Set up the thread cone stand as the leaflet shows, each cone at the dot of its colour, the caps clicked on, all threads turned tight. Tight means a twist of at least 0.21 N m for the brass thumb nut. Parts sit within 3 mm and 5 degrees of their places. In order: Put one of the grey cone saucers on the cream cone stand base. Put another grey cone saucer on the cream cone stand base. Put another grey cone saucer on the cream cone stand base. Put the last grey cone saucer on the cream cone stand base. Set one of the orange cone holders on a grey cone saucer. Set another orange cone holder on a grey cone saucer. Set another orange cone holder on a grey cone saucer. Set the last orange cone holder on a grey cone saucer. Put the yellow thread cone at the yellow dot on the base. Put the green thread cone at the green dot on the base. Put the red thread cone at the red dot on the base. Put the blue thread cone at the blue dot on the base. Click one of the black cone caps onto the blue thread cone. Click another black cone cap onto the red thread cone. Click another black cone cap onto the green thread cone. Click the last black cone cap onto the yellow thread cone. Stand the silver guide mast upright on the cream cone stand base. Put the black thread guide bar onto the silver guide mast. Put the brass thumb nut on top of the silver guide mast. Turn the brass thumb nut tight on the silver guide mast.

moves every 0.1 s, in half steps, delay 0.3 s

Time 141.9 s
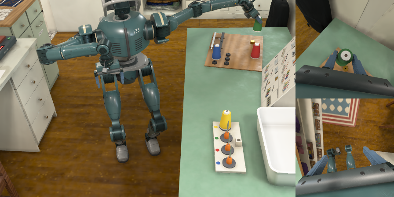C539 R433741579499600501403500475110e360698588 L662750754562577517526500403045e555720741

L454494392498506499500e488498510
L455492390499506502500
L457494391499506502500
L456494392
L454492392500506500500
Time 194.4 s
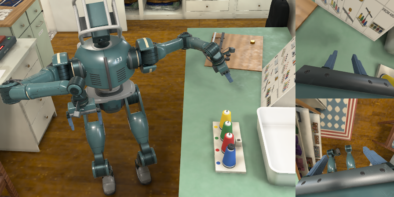C539 R414741506500600501403500475110e341697515 L590759609550587505511500401046e533734668

L515508576500496500500
L509504552e472510511
L508502537e485524499
L508502537503498499500e492550486
L510500538e504590461
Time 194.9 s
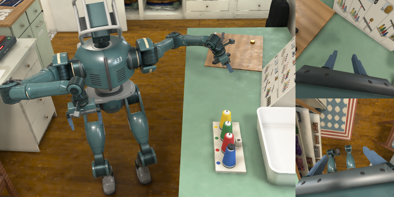C539 R414741506500600501403500475110e341697515 L595761634549587507515499401046e517738678

L512500543501498498500e519626426
L513502552501496498500e526624407
L511506562500496500500e521586418
L511504568500496500500e514544450
L516508585502494501500e506518479
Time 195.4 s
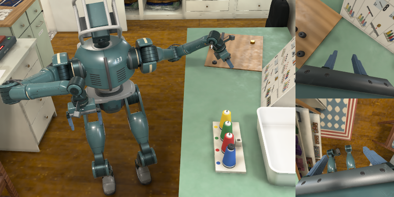C539 R414741506500600501403500475110e341697515 L597762645550586508516500401046e516756671

L519510601502494501500e500500500
L520510608500494500500e496486516
L521508610501494498500e495478524
L521508610503494499500e499474525
L521508610e504468525
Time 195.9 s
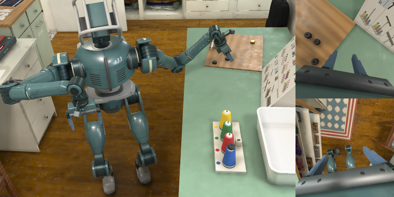C539 R414741506500600501403500475110e341697515 L600765666548587510520500402046e519768659

L522508608501496498500e508464524
L522510608501494498500e511460523
L519518605501494498500e512460519
L518528596503494499500e513462516
L513538562e508482507
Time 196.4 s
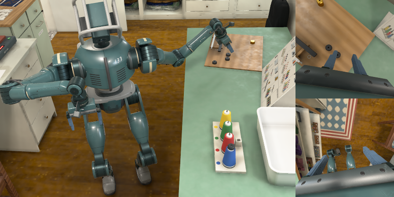C539 R414741506500600501403500475110e341697515 L605767695548587511524499403046e520761665

L507542528
L502526507
hold
L501500498500500500500
hold
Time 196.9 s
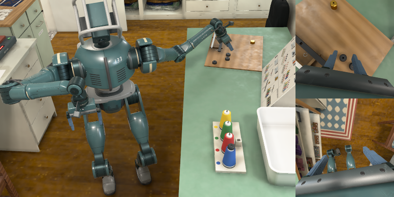C539 R414741506500600501403500475110e341697515 L608776712548587513527500404046e522755668

L500502500
L498512499
L498524499
L499534497
L499538497
L499536497
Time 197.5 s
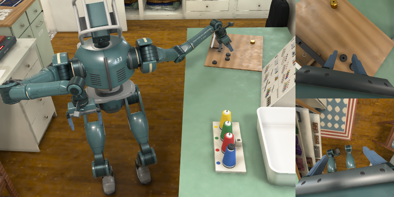C539 R414741506500600501403500475110e341697515 L608778712548587513527500404046e521756668

L498528499
L499516502
hold
hold
L501498498
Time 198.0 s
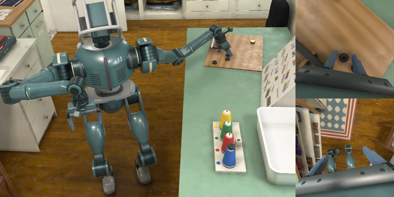C539 R414741506500600501403500475110e341697515 L608786711548587514527500404046e520760666

L501498498500500500460
L500500500500500500460
L500500500500500500460
L500500500500500500467
hold
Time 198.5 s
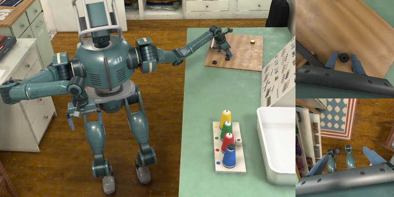C539 R414741506500600501403500475110e341697515 L608787711548587514527500404038e520760666

hold
L500496500
L499476497e504498499
L497456486
L494452451500502500500
L490460417500504500500
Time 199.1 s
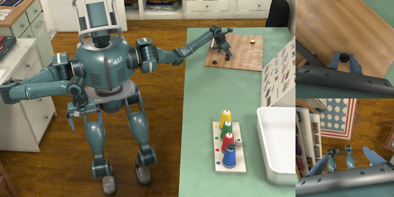C539 R414741506500600501403500475110e341697515 L608786711548587513527500404029e520760666

L487470397500506500500e490538475
L485478390497506501500e502546458
L486480388497506501500e513546447
L486480388500506500500e516540444
L486478388500506500500e515532448
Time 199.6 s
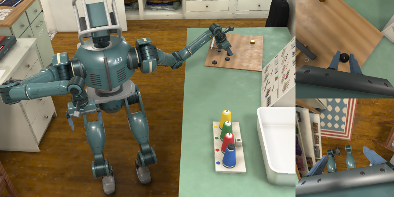C539 R414741506500600501403500475110e341697515 L605776694549586513524501403029e518764664

L486480388499506502500e515526454
L486480388499506502500
L486480386498506499500e505506487
L486480386498506499500e500490511
L484482386499506502500e502476529
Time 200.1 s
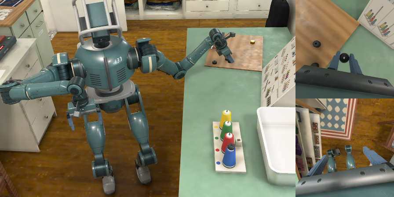C539 R414741506499600501403500475110e341697515 L602770664549586510519500402029e521774651

L484482388499506502500e511464534
L484482388497508501500e522456534
L482482387497508501500e532448529
L482482387499506502500e540438523
L480482386499506502500e550426514
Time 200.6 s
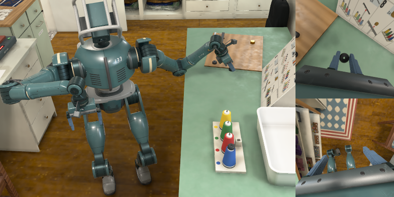C539 R414741506500600501403500475110e341697515 L598765635550586508515501401029e523771654

L481482389499506502500e558420504
L480482391499506502500e562414495
L479480388500506500500e564410481
L479480390498506499500e563408468
L477482389499506502500e562410452
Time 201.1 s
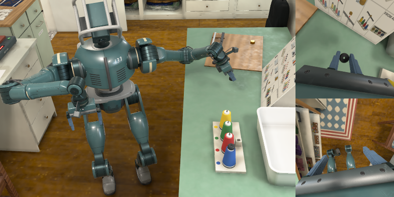C539 R414741506499600501403500475110e341697515 L594759606550587505510500400029e534754659

L478482392499506502500
L479480390500506500500
L477478389498506499500
L476478391498506499500
L476478391500506500500
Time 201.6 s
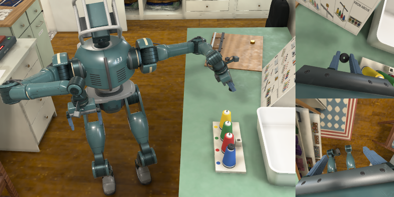C539 R414741506500600501403500475110e341697515 L588754577550587503504500400029e550731648

L477480394500506500500
L476478391500506500500
L475478393500506500500e503446403
L476478391498506499500
L478476392498506499500
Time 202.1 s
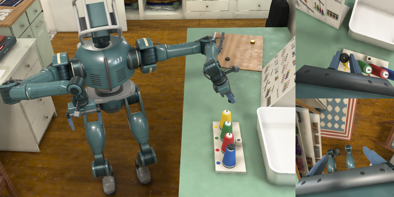C539 R414741506500600501403500475110e341697515 L582749548550587500499500400029e560717623

L476480391500506500500
L477484394500506500500
L478508403498506499500
L483534419
L491550450
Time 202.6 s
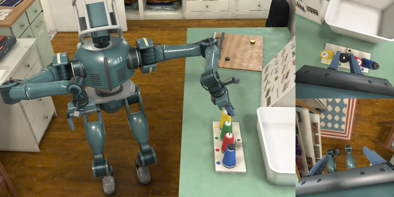C539 R414741506499600501403500475110e341697515 L576743519550587498494501400029e558705596

L496550475498502499500e494508481
L500532494
hold
hold
hold
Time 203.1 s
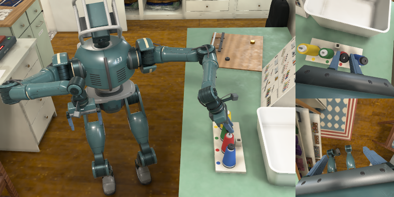C539 R414741506500600501403500475110e341697515 L573752504550586496492500400029e553705581

L503506499
L505512498
L503516499
L500516500
L500518500
L500520500
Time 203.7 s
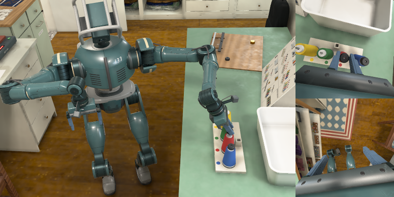C539 R414741506500600501403500475110e341697515 L573754504550586495492500400029e553705581

L499522502
L500520500
L499526502
L499534502
L499540502
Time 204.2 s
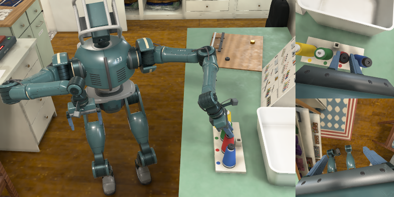C539 R414741506500600501403500475110e341697515 L573758504551586495492499400029e553707580

L497544501
L497538501
L499530502
L499522502
L499516502
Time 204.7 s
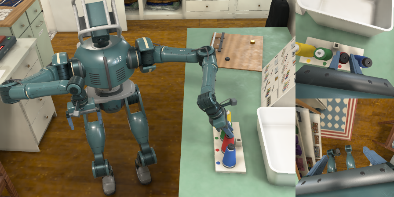C539 R414741506500600501403500475110e341697515 L573758504552585494492498400029e553707580

hold
L498514499
hold
hold
L501502498500500500500
hold
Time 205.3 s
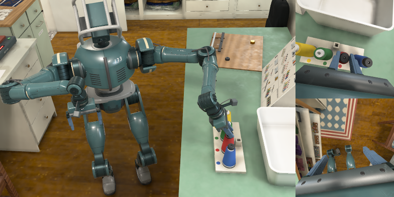C539 R414741506500600501403500475110e341697515 L573758504551586494492498400029e553707581

hold
hold
L500500500
hold
hold
hold
L500500500500500500517
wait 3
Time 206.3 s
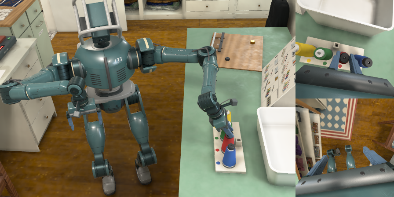C539 R414741506500600501403500475110e341697515 L573758504551586494492498400029e553707581

L497498501502500501500
L488486504503500503500
L481470512503500503500
L491450537
L506446564500502500500
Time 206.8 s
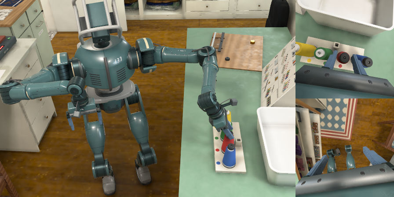C539 R414741506500600501403500475110e341697515 L573758504551586495492499400046e553707581

L516468591
L517498604502502501500
L520514609502502501500
L520514609500502500500
L521514610500502500500
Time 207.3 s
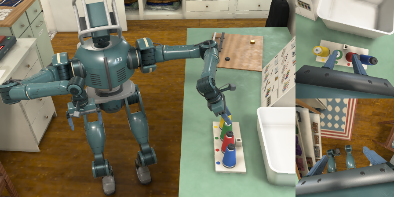C539 R414741506500600501403500475110e341697515 L573748519550586495490499400046e557706593

L521514610502504501500
L520512609
L520512609500502500500
L520512609500502500500e465560607
L520514609e456566597
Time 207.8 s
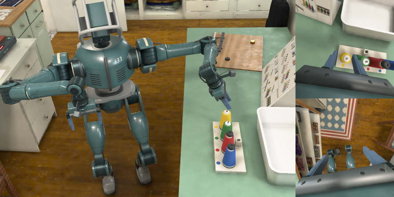C539 R414741506500600501403500475110e341697515 L578752548550586494487500401046e560716621

L520514608502502501500
L520512609502504501500
L520512609
L522512608500502500500e428544576
L522514608500502500500e422546567
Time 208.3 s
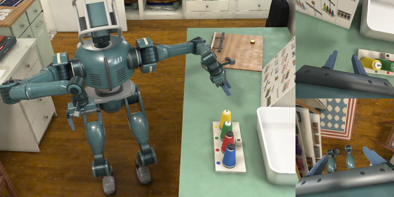C539 R414741506500600501403500475110e341697515 L583755577550586493485500401046e550732648

L520512608500502500500e421542558
L520512609500502500500e422530550
L521512606500502500500e429520542
L517512594500502500500e440516531
L515508580e455518518
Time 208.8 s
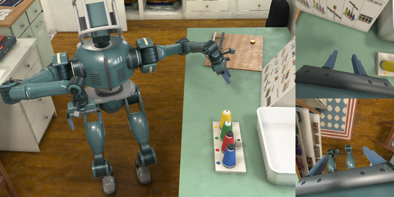C539 R414741506500600501403500475110e341697515 L588758606550586491483500401046e530743668

L517504570501502498500e476558483
L514502556e503608435
L510504542e521614408
L507502534e525582413
L507502534502500501500e519550437
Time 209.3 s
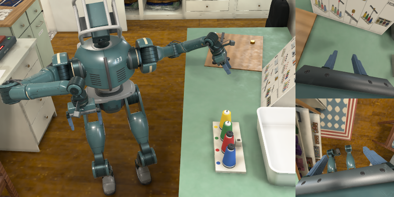C539 R414741506500600501403500475110e341697515 L593761629550586490481500402046e516752673

L507502534e513528458
L508502537e508516473
L512504560503502499500e504510484
L518510590e498502499
L520514608500502500500e494490517
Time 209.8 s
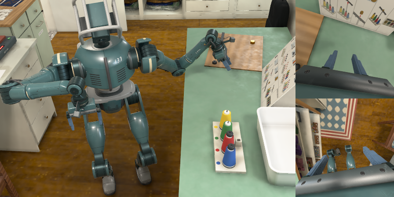C539 R414741506500600501403500475110e341697515 L594762638549587490480499402046e520771655

L521512610500502500500e493480530
L521510610500502500500e496474535
L521510610e500468534
L521510610503502499500e503464533
L521512612503502499500e505458534
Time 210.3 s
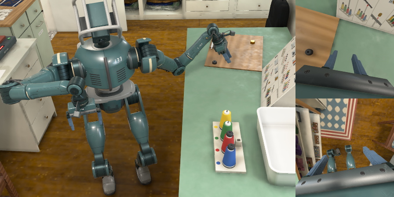C539 R414741506500600501403500475110e341697515 L599765663549587488478499402046e520770656

L522518608501502498500e507456532
L520526603500502500500e509454529
L514538571e503474516
L508544535503500499500e497500501
L503534510
